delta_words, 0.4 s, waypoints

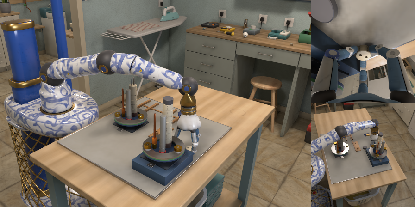R 143 681 970, 7 98 -18, 97 -11 -23, 31, tips 0 -23 146, 21 12 146, -21 12 146. Base. Camera 1538, 1 45 90, 100 -1 0

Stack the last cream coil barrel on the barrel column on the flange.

R up 8 tipleft 1 close 14t500506498i493496497m507496497 B500500500
